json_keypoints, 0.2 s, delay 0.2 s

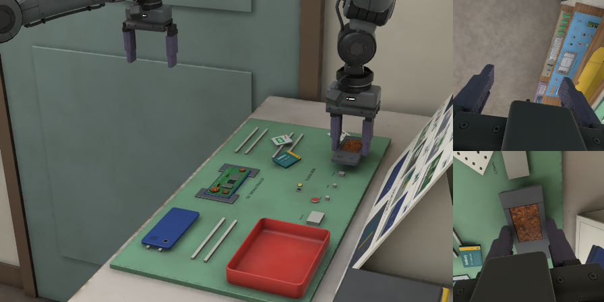R 329 -485 45, 0 0 -100, 0 -100 0, 49. L 463 17 126, 0 0 -100, 0 -100 0, 94. Base. Camera -965 -754 661, 83 34 -43, 37 -93 -2
{"right": {"points": [328.4, -484.5, 165.0, 328.9, -450.5, 44.9, 328.6, -519.6, 45.1]}, "left": {"points": [463.2, 16.5, 246.4, 463.3, -40.5, 126.4, 463.3, 73.5, 126.4]}, "base": [0.0, 0.0, 0.000]}

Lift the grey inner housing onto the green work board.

{"right": {"points": [328.2, -484.2, 158.0, 328.9, -455.4, 37.8, 328.6, -514.6, 38.2]}, "left": {"points": [463.0, 16.7, 246.4, 463.0, -40.3, 126.4, 463.0, 73.7, 126.4]}, "base": [-0.1, -0.1, 0.000]}
